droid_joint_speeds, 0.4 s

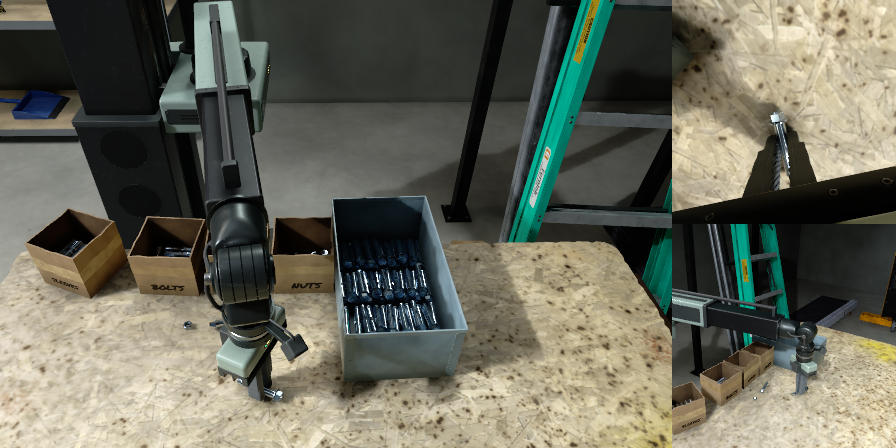R joints 80 271 0 -90 -54, 185 -779 15, -1 0 -100, -44 -90 0, 11. Torso joints 572. Camera 277 -1212 733, 4 75 -66, 100 -4 1

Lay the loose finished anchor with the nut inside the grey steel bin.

[0.00, 0.000, 0.00, 0.00, 0.00, 1.00, 0.080]
